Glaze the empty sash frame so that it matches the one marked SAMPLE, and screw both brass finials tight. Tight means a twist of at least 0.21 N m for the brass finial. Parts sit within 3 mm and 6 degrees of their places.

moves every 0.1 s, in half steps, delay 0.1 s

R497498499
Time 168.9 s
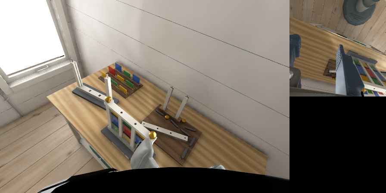C547 R530622260499600500418499557090e476483236

E509509
E531533
E563567
E596602
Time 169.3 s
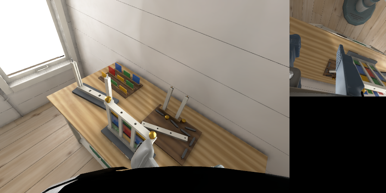C547 R530622260499600500418499557090e476483236

E618626
E627635
E619626
E596602
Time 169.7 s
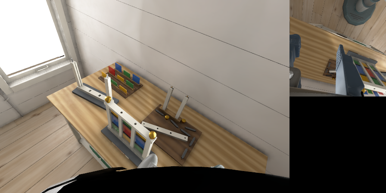C547 R530622260499600500418499557090e476483236

E562565
hold
hold
hold
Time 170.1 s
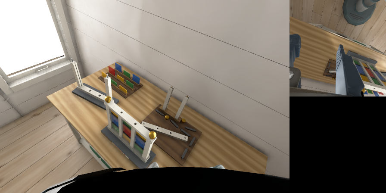C547 R530622260499600500418499557090e476483236

hold
hold
hold
R497476499
R497450499
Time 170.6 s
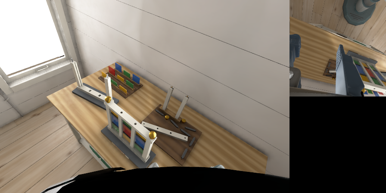C547 R530622260499600500418499557090e476483236

R496418498
R496398498
R497386499
R497384499
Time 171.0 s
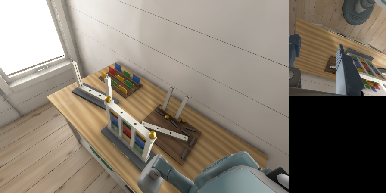C547 R530605260499600500418500557090e467478232

R497386499
R497390499
R497410499
R496436501
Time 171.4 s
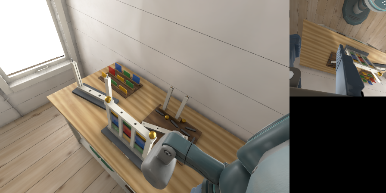C547 R530583260500600500418500557090e455473227

R497468499
R497488499
hold
hold
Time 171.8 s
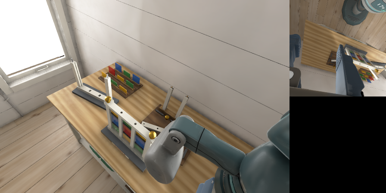C547 R530577260499600500418499557090e452472225

hold
hold
hold
R494496499
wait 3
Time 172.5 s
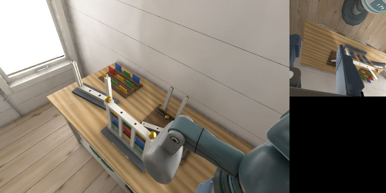C547 R530577260499600500418499557090e452472225

hold
B503504500
B509510500
B516519500
B522527500
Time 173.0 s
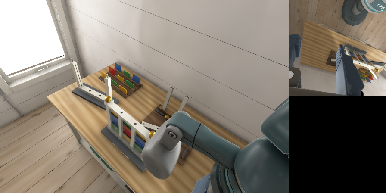C547 R529577263499600500418499557090e451472227

B529535500
B534542500
B539548500
B542551500
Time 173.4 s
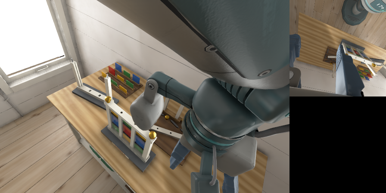C547 R524577282499600500418499557090e446472244

B545554500
B546556500
R496496498 B546556500
B545554500
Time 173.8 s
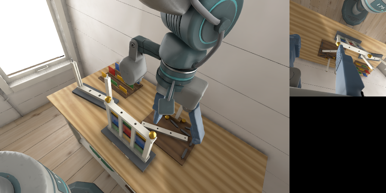C547 R516577309499600500418499557090e439472271

B543552500
B539548500
B535542500
B529535500
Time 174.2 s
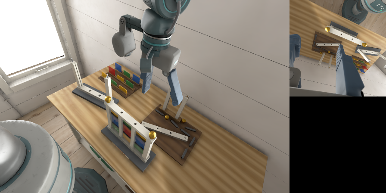C547 R508577335499600499418499557090e431471297

B523528500
B517520500
B510512500
hold
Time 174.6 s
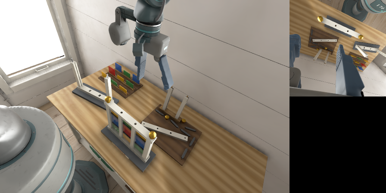C547 R505577348499600499418500557090e427471312

hold
hold
hold
hold
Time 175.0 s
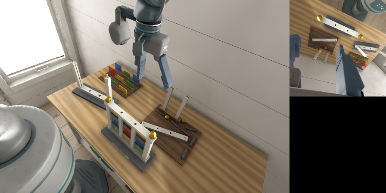C547 R505577348499600500418499557090e426471313

hold
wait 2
R497504499e503506501
R497516499e503518501
R497530499e503534501
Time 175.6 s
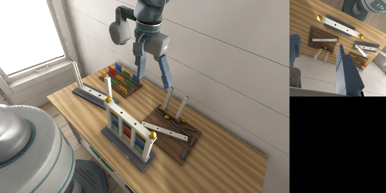C547 R505577348499600500418499557090e427472313

R497540499e503544501
R497550499e504548502
R496554501e505548504
R494550499e504546502
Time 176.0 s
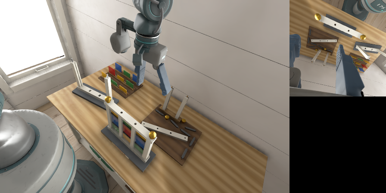C547 R505586348499600500418499557090e427480314

R497542499e501544502
R497538499e501544502
R497540499e503544501
R497540499e503544501
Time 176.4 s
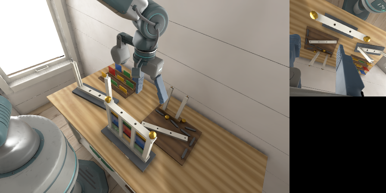C547 R505596348499600500418499557090e427489314

R497540499e501544502
R497540499e501544502
R497538499e501544502
R497540499e501544502
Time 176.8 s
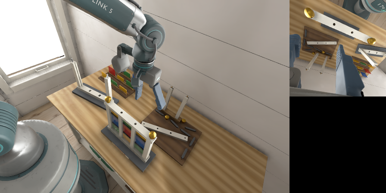C547 R505605348499600500418499557090e427498314

R497538499e500544500
R497530499e497544499
R497516499e497532499
hold
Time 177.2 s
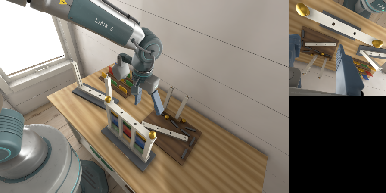C547 R505612348499600500418499557090e427506314

hold
hold
hold
hold
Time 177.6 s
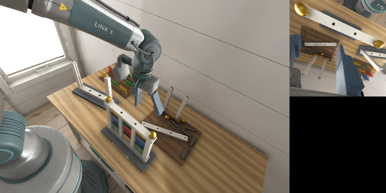C547 R505613348499600500418499557090e426508313

R509502513500488500460
R525506529500474500460
R546512551500454500460
R561516566499440498476
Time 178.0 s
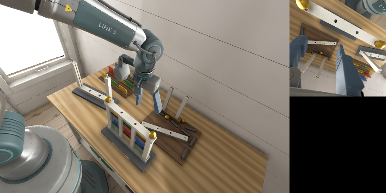C547 R507614351499600500413499550066e430509315

R571518577499430498500
R575520581501428497500
R577520581502426498500
R575520582502426498500
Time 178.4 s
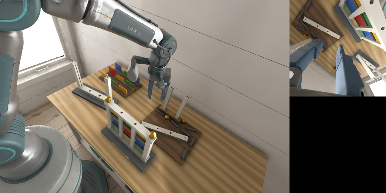C547 R521618366499600499400499506042e444517325

R574518584502426498500
R575518583502426498500
R574518581501428498500
R568518574501434498500
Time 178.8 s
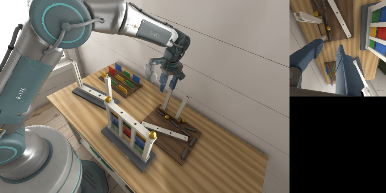C547 R537622383499600499411499455042e459530336

R553514557501448498500
R534508537503464497500
R515500519503482497500
hold
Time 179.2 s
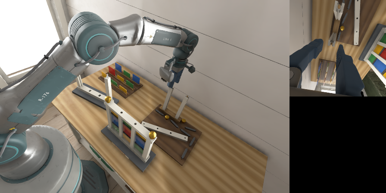C547 R549626395499600499434499425042e469544345

hold
hold
R499514498
R499532496
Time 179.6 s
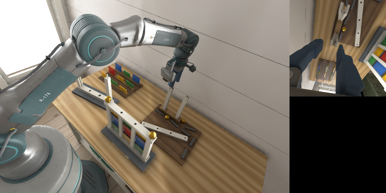C547 R549626396500600500436500423042e470545345

R499546496
R499548498
R498548501
R498548501
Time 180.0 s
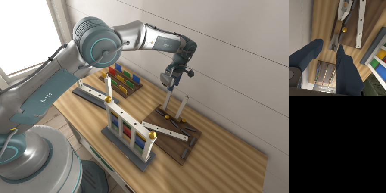C547 R550634395500600500436500423042e471547346

R497544500
R497534500
R497518500
hold
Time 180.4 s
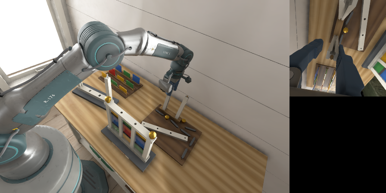C547 R550644396500600500436500423042e473550347

R497498500
R497498500499500498460
R497498500499500498460
R497496500500500500461
